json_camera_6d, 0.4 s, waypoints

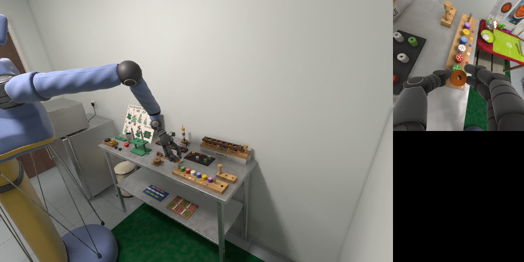R -128 176 1360, 55 84 -5, -44 23 -87, 28, tips 0 -26 177, 15 21 177, -15 27 179. Base. Camera 1702, -8 -90 -43
{"arm": {"position": [-0.128, 0.176, 1.360], "rotation": [0.712, -0.498, -0.495, -0.440, 0.233, -0.867], "gripper": 0.028, "thumb": [0.000, -0.026, 0.177], "index": [0.015, 0.021, 0.177], "middle": [-0.015, 0.027, 0.179]}, "base": [0.000, 0.000, 0.000]}

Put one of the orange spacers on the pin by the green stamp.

{"arm": {"position": [-0.125, 0.190, 1.366], "rotation": [0.718, -0.485, -0.500, -0.438, 0.244, -0.865], "gripper": 0.012, "thumb": [0.000, -0.022, 0.175], "index": [0.015, 0.022, 0.178], "middle": [-0.015, 0.020, 0.177]}, "base": [0.000, 0.000, 0.000]}
